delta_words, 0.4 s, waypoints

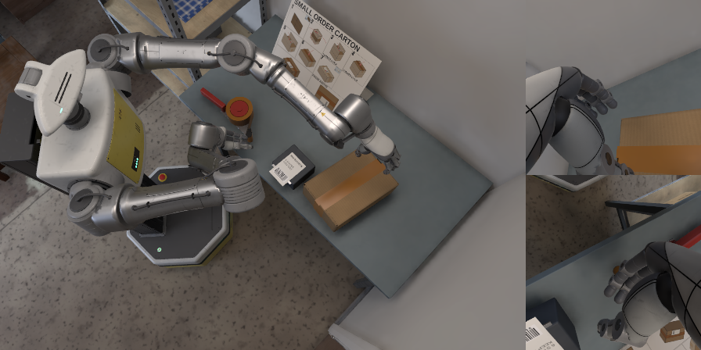R -148 1227 520, 83 56 2, -50 71 49, 29, tips 15 28 134, 25 73 135, 6 73 135, -11 74 131. L 263 1116 407, 0 100 -2, -87 2 50, 81, tips 11 -2 134, 25 -99 136, 7 -100 135, -11 -100 131. Base. Camera 1374, -7 95 32, 100 7 0

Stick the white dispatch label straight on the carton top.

R right 29 down 14 near 53 tipnear 9 ccw 22 tipright 8 open 1t500500500i500500500m500500500r500500500 L right 0 tipaway 0 close 1t500500500i500500500m500499500r500500500 B500500500
